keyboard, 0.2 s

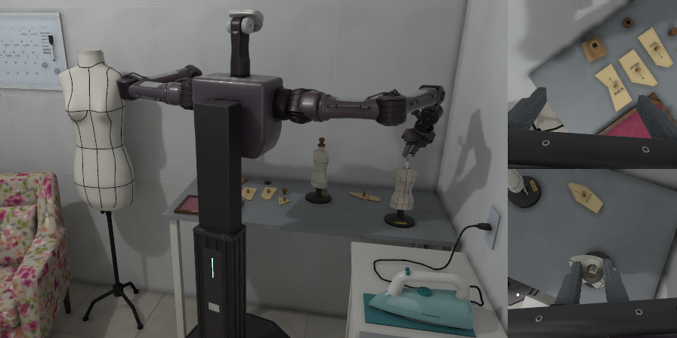R 623 510 1606, -12 87 47, 97 0 25, 24. L -191 498 1972, 29 92 25, 62 1 -78, 110. Base. Camera 816, 0 34 94, 100 0 0

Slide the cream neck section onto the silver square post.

R> f11 x3
